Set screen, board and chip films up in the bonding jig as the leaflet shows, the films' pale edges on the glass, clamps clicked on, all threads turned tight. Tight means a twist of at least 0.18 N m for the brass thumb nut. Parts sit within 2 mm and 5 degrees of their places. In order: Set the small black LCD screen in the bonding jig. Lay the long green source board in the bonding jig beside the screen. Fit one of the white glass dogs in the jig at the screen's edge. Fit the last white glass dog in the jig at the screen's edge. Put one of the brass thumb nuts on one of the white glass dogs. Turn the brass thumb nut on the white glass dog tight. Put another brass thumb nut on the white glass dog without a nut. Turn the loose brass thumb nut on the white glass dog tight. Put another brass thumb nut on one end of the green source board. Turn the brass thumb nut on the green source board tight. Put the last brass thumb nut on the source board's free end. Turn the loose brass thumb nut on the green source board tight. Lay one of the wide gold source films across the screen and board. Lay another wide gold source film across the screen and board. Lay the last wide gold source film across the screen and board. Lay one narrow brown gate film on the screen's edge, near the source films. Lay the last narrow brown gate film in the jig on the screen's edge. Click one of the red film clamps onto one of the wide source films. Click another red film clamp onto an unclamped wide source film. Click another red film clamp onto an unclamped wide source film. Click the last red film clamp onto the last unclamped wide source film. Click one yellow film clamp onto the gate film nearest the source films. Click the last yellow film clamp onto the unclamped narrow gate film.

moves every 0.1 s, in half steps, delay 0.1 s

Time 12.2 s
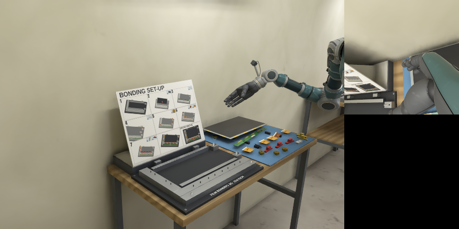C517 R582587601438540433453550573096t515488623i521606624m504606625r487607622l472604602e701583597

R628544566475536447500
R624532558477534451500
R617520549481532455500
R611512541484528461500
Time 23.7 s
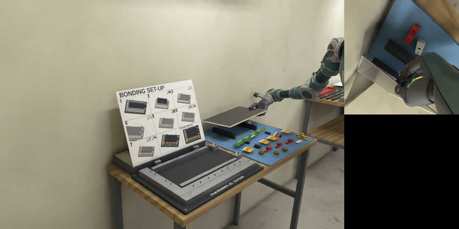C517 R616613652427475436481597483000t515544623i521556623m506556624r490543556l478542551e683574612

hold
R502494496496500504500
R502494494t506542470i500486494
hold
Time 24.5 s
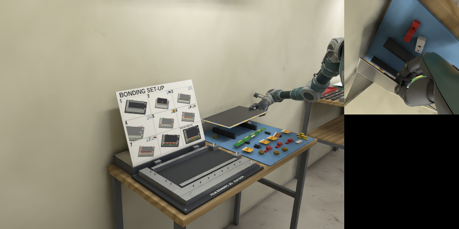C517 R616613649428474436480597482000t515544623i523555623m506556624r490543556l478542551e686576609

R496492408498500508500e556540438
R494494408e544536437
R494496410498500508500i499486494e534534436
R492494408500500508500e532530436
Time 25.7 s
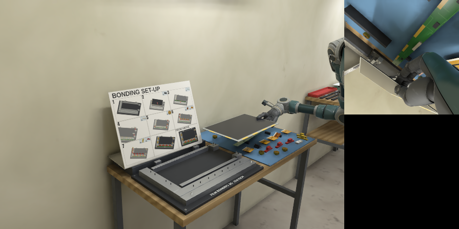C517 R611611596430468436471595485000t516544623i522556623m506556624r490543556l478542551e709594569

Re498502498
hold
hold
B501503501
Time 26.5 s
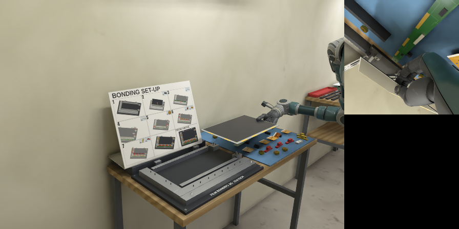C517 R608611589431468435471594484000t516544623i523556623m506556624r490543556l478542551e707594564

R496498494i498489495 B529554521
B530556522
B529554522
B526549520
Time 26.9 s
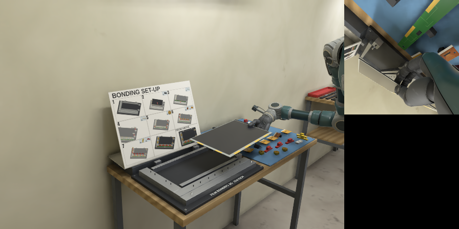C517 R590610563435468431472594483000t515544623i524555623m506557624r490543556l478542551e690594544

B522541517
B516531513
B510519508
hold
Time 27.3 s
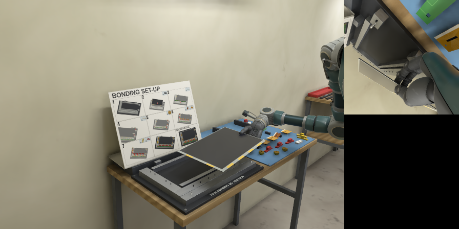C517 R575611540439468427473594482000t515544623i524555623m506557624r490543556l478542551e677594527

hold
hold
hold
hold
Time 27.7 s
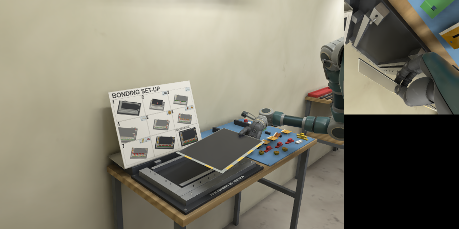C517 R575611539439468427473594481000t515544623i524555623m506557624r490543556l478542551e676594526

hold
hold
hold
hold
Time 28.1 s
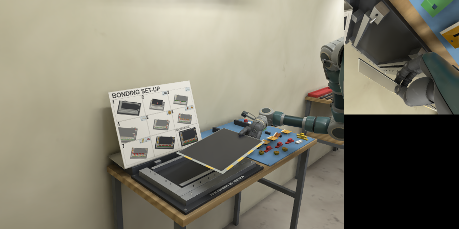C517 R575610538439468427473594481000t515544623i524555623m506557624r490543556l478542551e676594525

R478502501496504500500
R454506507496510496500
R434510510496514494500
R429512510496514492500
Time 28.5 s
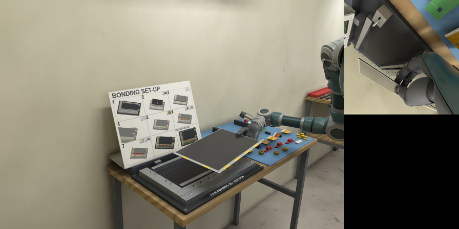C517 R570611539437469429474595481000t515544623i524555623m506557624r490543556l478542551e673595526

R430516508499514490500
R440518506503512488500
R462518500507508488500
R482514497507504490500
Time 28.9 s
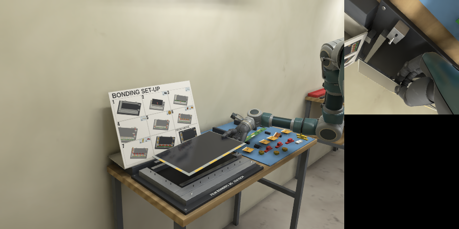C517 R556615542428475435480597484000t515544623i524555623m506557624r490543556l478542551e664597528

R496506496506502496500
hold
hold
hold
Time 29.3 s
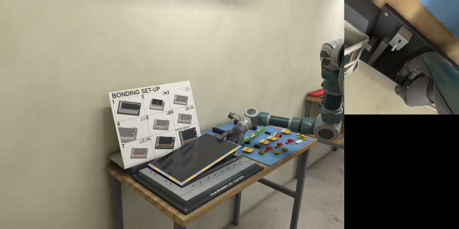C517 R553618542425482436485598490000t515545623i524555623m506557624r490543556l478542551e663597530

R500498496496498500500
R500498494496496498500
hold
hold
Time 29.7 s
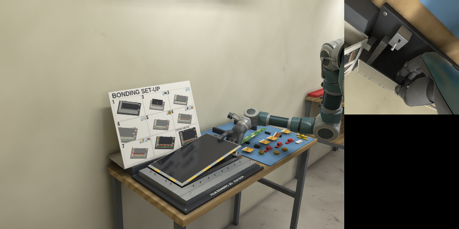C517 R553618542426483435487598489000t515545623i524555623m506557624r490543556l478542551e663597530

hold
R502496498498502504500
R504496498498502506500
hold
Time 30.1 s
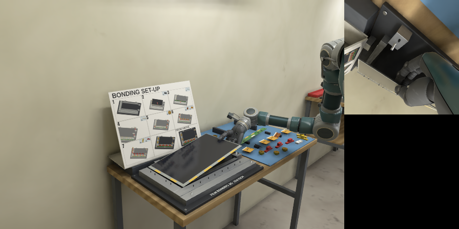C517 R553618541426483435487598489000t515544623i524555623m506557624r490543556l478542551e663597530

hold
hold
R500502496t502537476i498493498m498478487
R500506494t501533480i498495499m498480488
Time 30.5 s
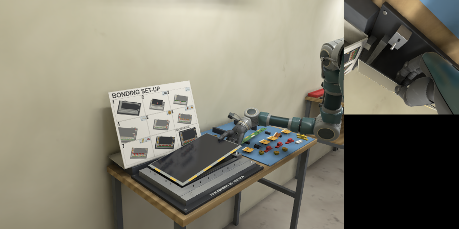C517 R553618541426482435486598489000t515545623i524555623m506557624r490543556l478542551e663597530

R502508494500500498500t500530483i499497500m498481490
R502506496504500494500t500528485m498482490
R500504498509500487500t499526486i500497499m498483491
R500502500515500483500t499525487
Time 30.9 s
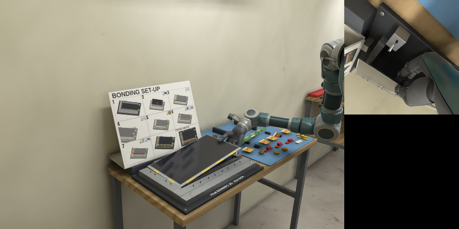C517 R553620541426485435488599490000t515544623i523557624m508557624r490543556l478542551e663597530

R500504498519500477500t500524487i500497499
R500504498522500473500t503522489
R500504498524500470500i499497499
R500504498526500470500t503521490
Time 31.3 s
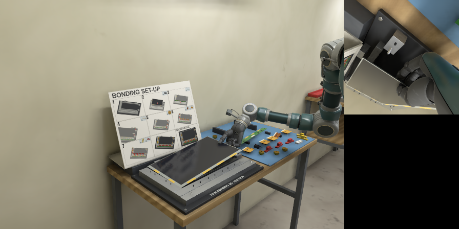C517 R553622541425506434504600503000t512546622i524558624m502557624r490543556l478542551e664594536

R498506498526500470500t503520490
R498508496526500470500
R500508496524500472500i499496498
R500508496522500475500
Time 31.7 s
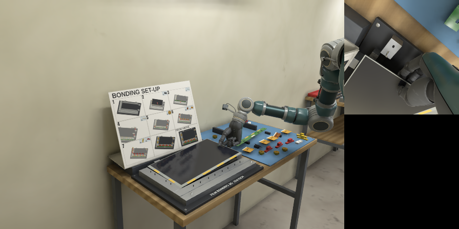C517 R553624541429534438525594522000t511546622i523558624m502557624r490543556l478542551e660591543

R500508496517500479500
R500504496513500483500t504518491i500495498
R500502498
hold
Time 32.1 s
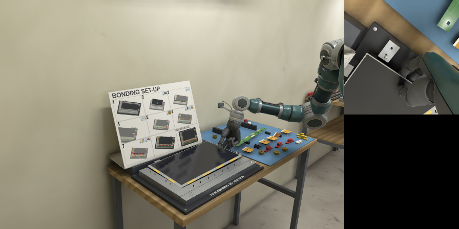C517 R553627541436552444539585534000t511547622i523559624m502558625r490543556l478542551e655589547

R502500498500500498500
hold
R502498498
R502498498502500498500t504514494m503484491
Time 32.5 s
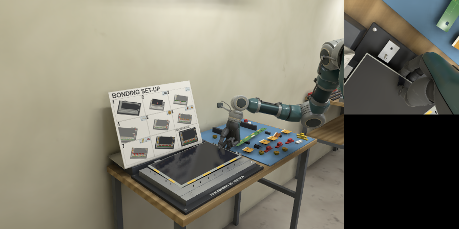C517 R552627541437554444541584535000t511547622i523559624m502558625r490543556l478542551e654589548

R500500498506500496500t504509496i499497499m503486492
R496502498507500492500t503506498i499499500m503489494
R494506498511500487500t502504499i499500500m501491496
R494508498513500485500t501503499m501492496
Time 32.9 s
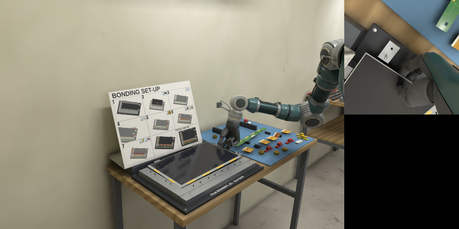C517 R552628541438557446543582537000t513546622i523559624m505558625r490543556l478542551e653589548

R498508496511500487500t500502500i500499500m500493497
R500506496509500489500i500499500
R500504496505500492500t501501500m499494497
R498504498504500496500
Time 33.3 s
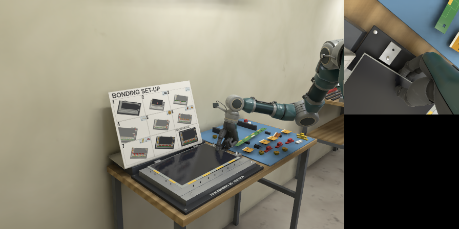C517 R551630541444566451550575544001t514544623i523562625m507558625r490543556l478542551e648588550

R498502498502500498500
hold
hold
R502502496t502501500
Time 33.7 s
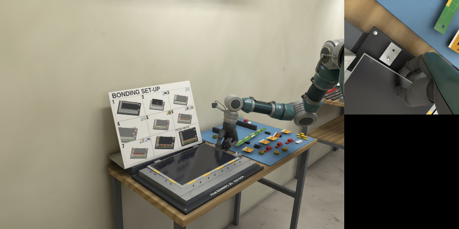C517 R551630542445568452552573545001t514544623i523562625m506558625r490543556l478542551e646588550

R504500496
R504500494m500495497r500500501l501499501
R506500494500502500500
hold
R504502496
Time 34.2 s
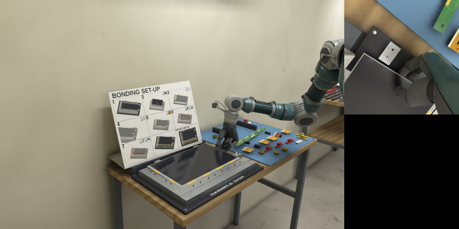C517 R552630541445568452552573544002t515544623i523562625m507558625r490543557l478541552e647588550

hold
R502500498
R502498498
hold
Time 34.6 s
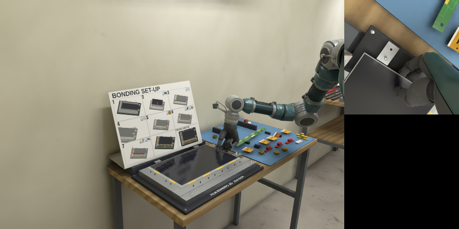C517 R552630541445568452552573544002t515543623i523563625m507558625r490543557l479541552e647588550

hold
Rt501501500i500499500m500497499
Rt500501500i500499500m500499500
R502498498t500499500i500501500m500501500
Rt500498500i500501500m500502500
Rt500497500i500502500m500502499
Rt500496500i500502499m500502499
Rt500489500i500505499m500505499r500500502l500499502
Rt500490501l500499504
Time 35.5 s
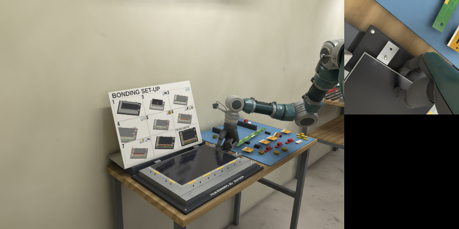C517 R552630541445568452552573544009t515540623i524566626m507562625r490543557l479541552e647588550

Rt500492501i500501500m499502500r500497504l500499503
Ri500498501r500499503l501498503
R504500500i500496501l501499503
R508502503t500499500i500496500m500500501r500500502
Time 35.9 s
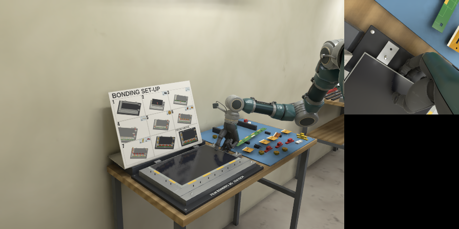C517 R552630541445568452552573544021t515530624i524569625m506565625r490541561l478539556e647588550

R514502507r500500502l500500502
R519502513r500500502
R523500515m500502501r500500502l500500502
R523498517m500503501
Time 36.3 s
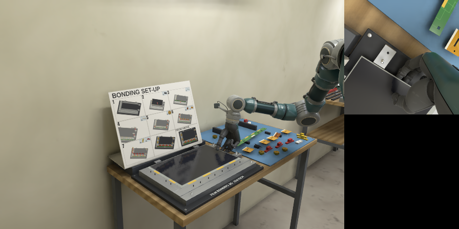C517 R554630543445568452552573544019t514529624i524565625m506563625r490541564l478539559e650588550

R521490517m500504501
R517476513r500499501
R515458509m500501500
R514440507
